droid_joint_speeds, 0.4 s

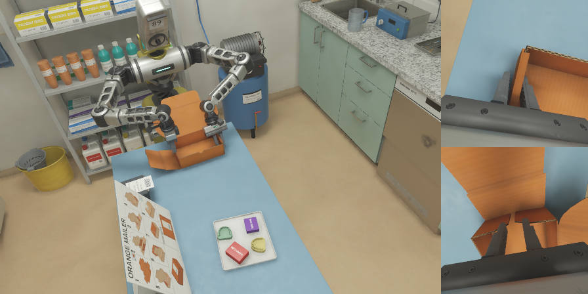R joints 84 30 -85 95 85 -92 -22, 457 -99 76, 0 1 -100, -100 5 0, 28. L joints 94 32 -113 105 -120 66 82, 502 125 24, 44 5 -90, 0 -100 -6, 18. Torso joints 400. Base. Camera 1748 -256 1165, -72 22 -66, 38 92 -11

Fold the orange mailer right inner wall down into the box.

[0.08, 0.00, 0.05, 0.03, 0.07, -0.09, 0.01, 0.64, 0.00, 0.00, 0.00, 0.01, -0.01, 0.00, 0.02, 0.73, -0.001, 0.000, 0.000, 0.000]
